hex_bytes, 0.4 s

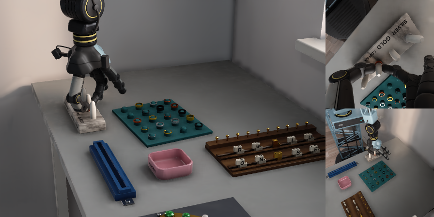R -193 571 1337, 1 100 3, 45 -4 89, 13, tips 0 -22 158, 30 118 162, 0 15 160, -30 118 162. Base. Camera 1390, 0 40 92, 100 0 0

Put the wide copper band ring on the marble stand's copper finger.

80380282C800800800FFF800800800800800800800800800800800800800800800
